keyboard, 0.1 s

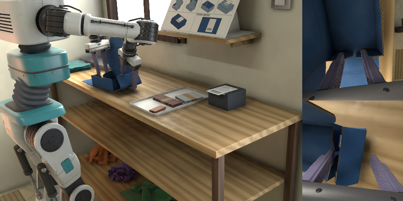R -140 487 1692, -11 92 38, 58 37 -72, 84. L -298 479 1894, 10 99 -4, -77 5 -64, 40. Base. Camera 1350, -2 33 94, 100 6 0

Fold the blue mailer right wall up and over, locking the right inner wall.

R> f4 i3 j2 L> z2
